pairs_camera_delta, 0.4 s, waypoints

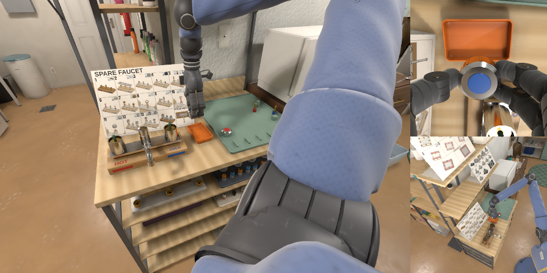R -50 -109 771, -1 80 60, 38 56 -73, 38, tips 0 -32 176, 15 28 178, -15 28 177. Base. Head -56 37. Camera 522, 0 -79 -61

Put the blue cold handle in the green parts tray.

position x=+93 y=-6 z=+106 rotation rx=+0.5 ry=+0.2 rz=-0.3 grip=-15 thumb thumb_x=+0 thumb_y=+19 thumb_z=-5 index index_x=+0 index_y=-15 index_z=-5 middle middle_x=+0 middle_y=-13 middle_z=-4 | base forward=+0 left=+0 turn_left=+0.0
